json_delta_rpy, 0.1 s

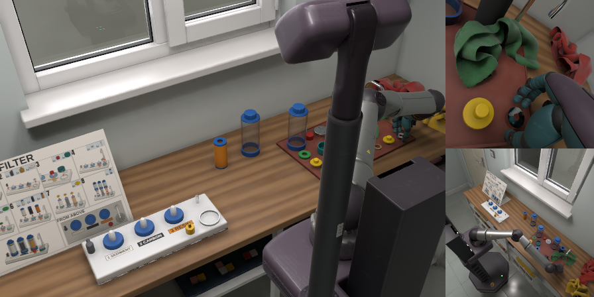R 434 -624 823, 0 0 -100, 92 -40 0, 41, tips 15 19 125, 24 75 125, 6 75 125, -10 40 66, -21 40 59. Base. Camera -507 595 1868, 70 -37 -61, -49 -87 -4

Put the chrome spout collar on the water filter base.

{"arm": {"grip": 0.32}}
